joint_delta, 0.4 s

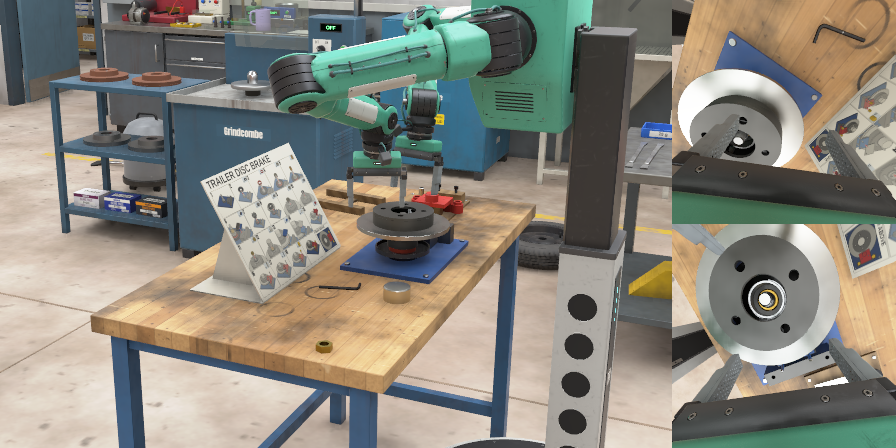R joints 85 26 -123 131 56 -61 37, 336 -61 172, 3 14 -99, 97 -23 0, 110. L joints 80 36 -116 128 59 -65 33, 374 102 171, 4 -11 -99, 92 39 -1, 110. Torso joints 878. Base. Camera -407 2125 806, 38 -87 -30, -92 -40 0

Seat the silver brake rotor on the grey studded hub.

R493497462469491563354500 L483475447502459552336500 B500500500
